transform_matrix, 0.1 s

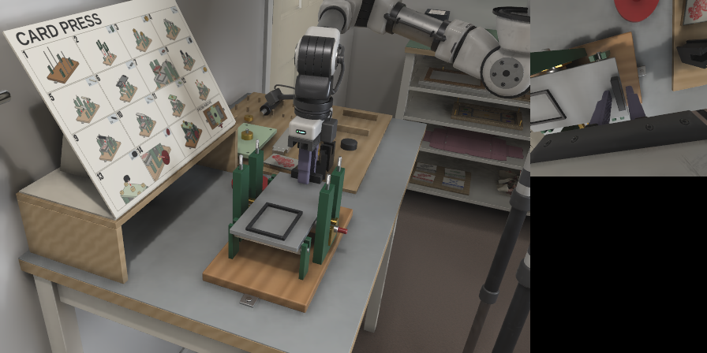R 572 288 103, 0 0 -100, -3 -100 0, 26. Base. Camera 357 1095 550, 30 -82 -48, -93 -37 4
matrix: 1.000 -0.028 -0.002 0.572 -0.028 -1.000 0.003 0.288 -0.002 -0.003 -1.000 0.103; gripper: 0.026
base: 0.000 0.000 0.000

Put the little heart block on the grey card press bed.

matrix: 1.000 -0.028 -0.003 0.572 -0.028 -1.000 0.005 0.288 -0.003 -0.005 -1.000 0.104
